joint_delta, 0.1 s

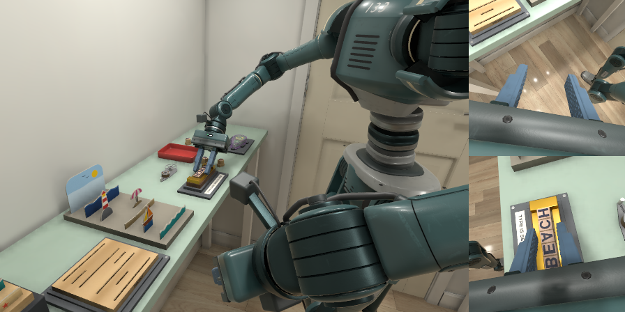R joints 58 45 -93 91 99 -26 135, 470 -87 48, 21 68 -70, 95 -30 0, 27. L joints 80 94 -111 104 -47 43 -84, 361 379 136, 30 -60 -74, -90 -44 0, 52. Torso joints 492. Base. Camera 380 667 438, -1 -91 -41, -100 -2 5

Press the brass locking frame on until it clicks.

R499491489486487497511500 L501498502499497503506500 T499 B500500500
